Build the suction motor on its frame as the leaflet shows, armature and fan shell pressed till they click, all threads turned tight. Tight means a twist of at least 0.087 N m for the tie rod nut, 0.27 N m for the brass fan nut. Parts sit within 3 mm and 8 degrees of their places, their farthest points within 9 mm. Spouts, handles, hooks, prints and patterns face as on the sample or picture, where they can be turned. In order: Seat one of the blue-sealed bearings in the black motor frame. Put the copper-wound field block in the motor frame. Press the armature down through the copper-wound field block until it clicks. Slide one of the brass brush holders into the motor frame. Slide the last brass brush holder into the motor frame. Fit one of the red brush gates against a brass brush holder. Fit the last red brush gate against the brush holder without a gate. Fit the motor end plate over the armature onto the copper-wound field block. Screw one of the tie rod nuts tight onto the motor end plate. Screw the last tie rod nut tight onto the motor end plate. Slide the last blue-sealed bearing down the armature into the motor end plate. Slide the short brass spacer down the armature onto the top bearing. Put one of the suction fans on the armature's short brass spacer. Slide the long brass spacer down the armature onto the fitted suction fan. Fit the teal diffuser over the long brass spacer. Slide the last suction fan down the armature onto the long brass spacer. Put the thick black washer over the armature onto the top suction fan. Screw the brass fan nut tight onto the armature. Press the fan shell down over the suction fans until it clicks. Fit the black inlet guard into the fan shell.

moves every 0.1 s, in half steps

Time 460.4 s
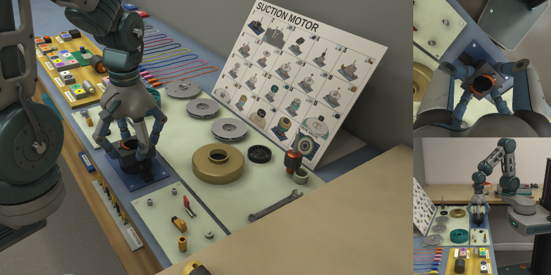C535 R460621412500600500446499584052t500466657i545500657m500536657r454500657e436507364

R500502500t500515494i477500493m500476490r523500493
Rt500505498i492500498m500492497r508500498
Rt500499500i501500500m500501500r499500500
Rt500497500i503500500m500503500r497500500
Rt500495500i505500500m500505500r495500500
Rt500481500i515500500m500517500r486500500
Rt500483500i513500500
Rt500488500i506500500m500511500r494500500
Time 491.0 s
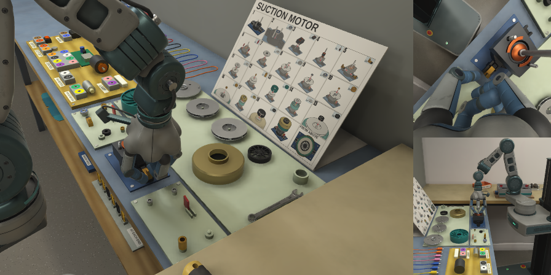C535 R472625394488598519584500554017t500482658i485500628m500518658r523500597e441509353

hold
hold
Rt500509500m500492500
hold
hold
hold
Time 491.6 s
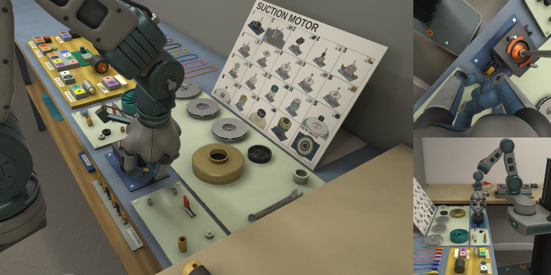C535 R472625394488598518584500554002t500490658i485500628m500511658r523500597e441509353

hold
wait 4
R494500509
R488500518502500500500
R486500522
R488500522e500504502
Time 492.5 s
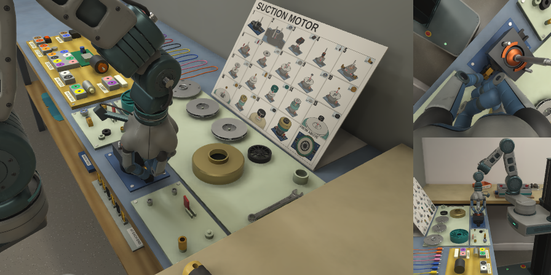C535 R470625397488597519584500554000t500491658i485500628m500510658r523500597e440509354

R488500518
R489500514
R493500513
R493500513
hold
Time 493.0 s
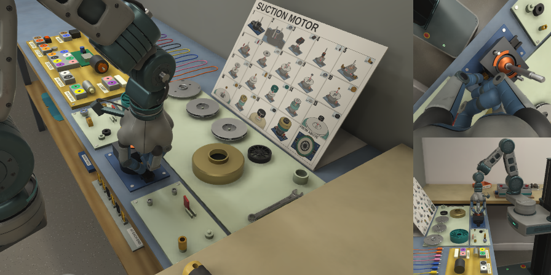C535 R468625401488597519584500554000t500491658i485500628m500510658r523500597e440509355

hold
hold
Rt500488498m500509500
hold
Rt500488498
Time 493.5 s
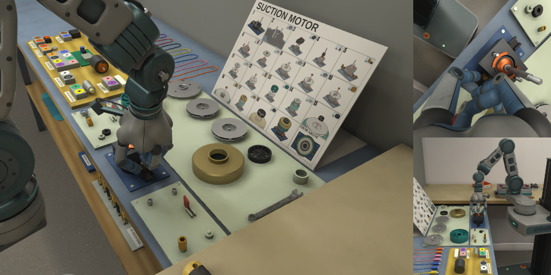C535 R468625401488597519584500554017t500481656i485500628m500517658r523500597e440509355

Rt500495501m500506500
Rt500499502m500503500
Rt500502502
hold
hold
hold
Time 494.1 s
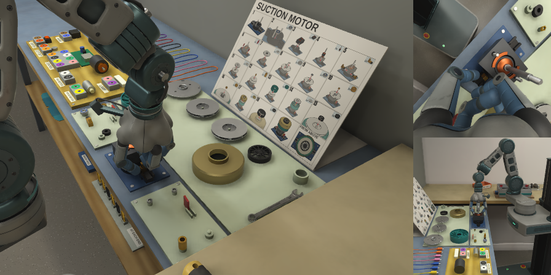C535 R468625401488597519584500554022t500480658i485500628m500520658r523500597e440509355

R503484494
R506468489
R507460485
R509462487
R503466494
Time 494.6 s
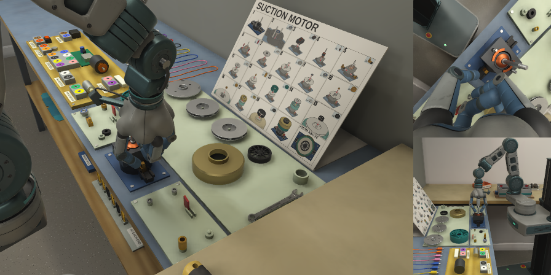C535 R469619399488597519584500554021t500480658i485500628m500520658r523500597e436508351

R495466505
R482448521500502500500
R471430535
R466420540500502502500
R465422542500502502500
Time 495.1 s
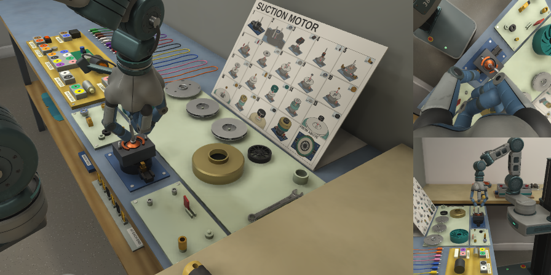C535 R464602404489597519585499553021t500480658i485500628m500520658r523500597e427506346

R470446537
R474474530
R476494528
R473504534500502500500
R460520549
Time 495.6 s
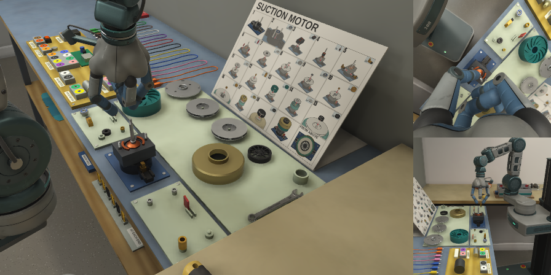C535 R457595413489597519586500552021t500480658i485500628m500520658r523500597e426507346

R445534565500502500500
R434544577502504500500
R429548582502504500500
R428550586500504500500
R428550586500504500500
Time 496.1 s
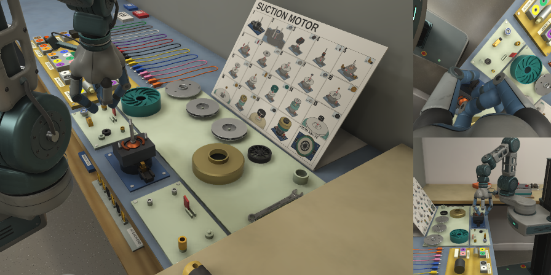C535 R442605431489597519587500549021t500480658i485500628m500520658r523500597e433506360

R431548580502504500500
R437542573502504500500
R452532556
R468522539502502500500
R484510517
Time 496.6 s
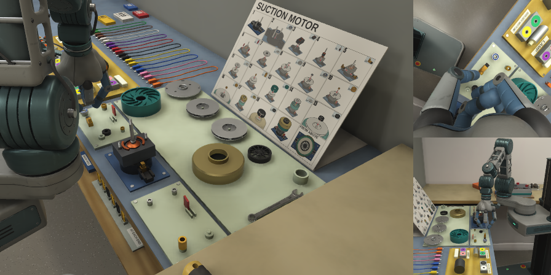C535 R426616449490598519588500547021t500480658i485500628m500520658r523500597e434508381

hold
hold
hold
hold
R502512500e497508504
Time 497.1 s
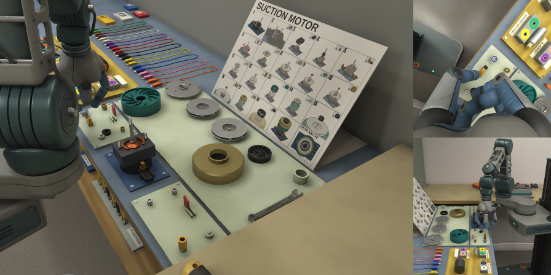C535 R425617450489597520589500546021t500480658i485500628m500520658r523500597e434508381

R502524498
R503530496500502500500
R502528498
R502524500
R500518500
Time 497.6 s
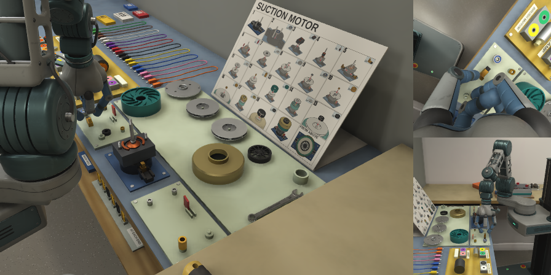C535 R426624450490597520589500546021t500480658i485500628m500520658r523500597e434510385

R500518500
R500516500
R500510500
R500504500
R500500500
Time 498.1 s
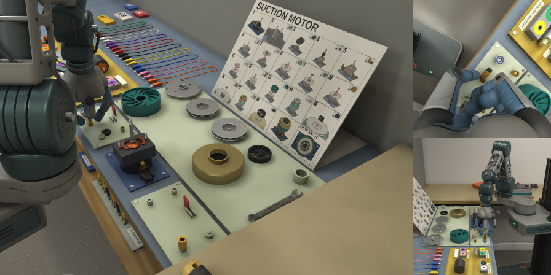C535 R426627450490597520589500546021t500480658i485500628m500520658r523500597e434510388

hold
Rt500510500m500491500
Rt500511500
Rm500490499
Rm500492498
Rt500503499m500490496
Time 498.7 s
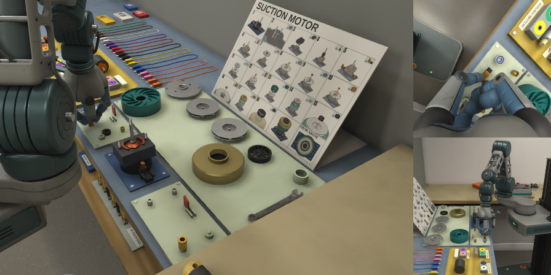C535 R426627450490597520589500546005t500489659i485500628m500512658r523500597e434510388

Rt500504498m500485494
Rt500506496m500484492
Rt500508494m500482490
Rt500510493
Rt500513492m500483490
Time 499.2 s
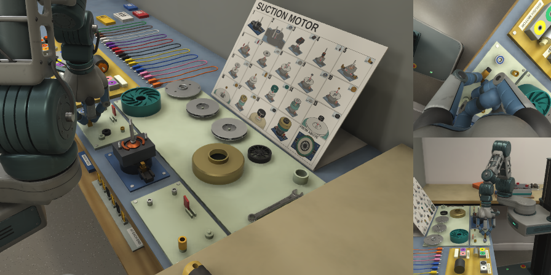C535 R426627450490597520589500546003t500488658i485500628m500509658r523500597e434510388

hold
hold
R500484500500496500500
R503468496500488498500
R510464492500466490500
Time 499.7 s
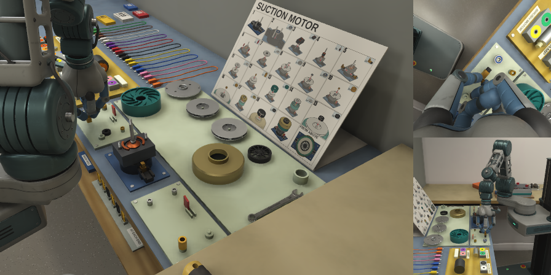C535 R426623450490597520586499552002t500488657i485500628m500509658r523500597e434510385

R517470487497442483500
R520482483495428483500
R520492481495424483500
R520496483495422485500
R520496483495422485500
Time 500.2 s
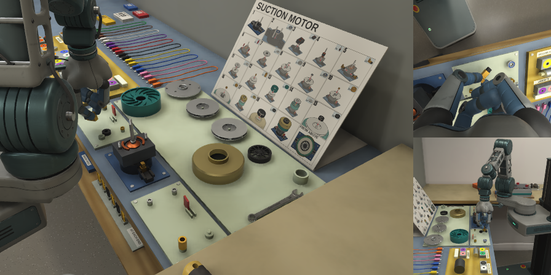C535 R431619445494599512541491591002t500488657i485500628m500509658r523500597e434508382

R520496483494422487500
R520496481492422488500
R521496484492422488500
R520498483492422490500
R520498481491422492500
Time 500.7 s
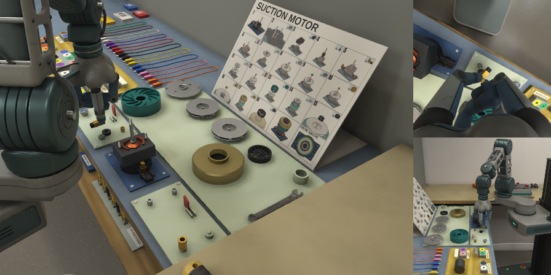C535 R437618440499600503464497593002t500488657i485500628m500509658r523500597e435508382

R520496483489422494500
R520496483489422494500
R520498483489420496500
R520498481488420498500
R520496481486422499500
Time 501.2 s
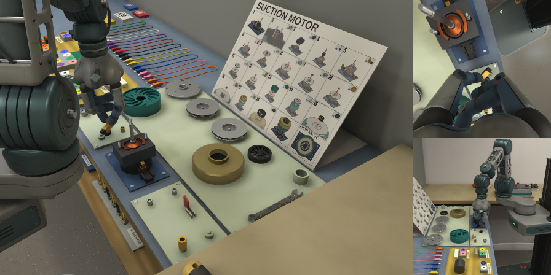C535 R442617435504600494412507546002t500488657i485500628m500509658r523500597e435508382

R520496483486422499500
R520498483485422501500
R520498481485422503500
R520498481485422503500
R520504483483424505500
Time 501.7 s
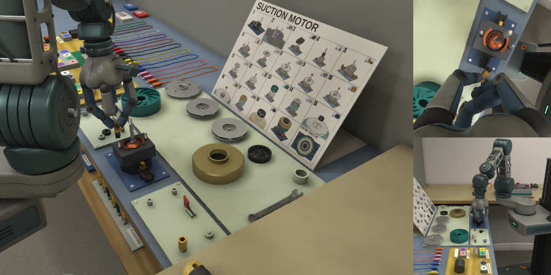C535 R448617430509598485403506476002t500488657i485500628m500509658r523500597e435508383

R520512483483428505500
R514522490487448504500
R507528493493472503500
R503520496498488502500
R500508498
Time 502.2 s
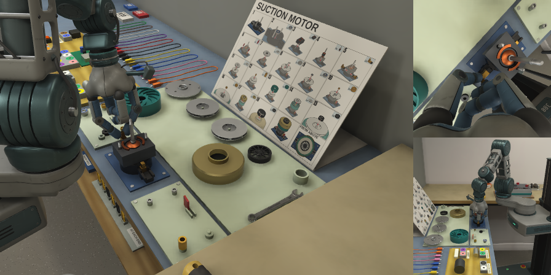C535 R451622428512597481416500446002t500488657i485500628m500509658r523500597e435509388

hold
hold
R500500502
R500502502
R502504502498502500500
R502506500
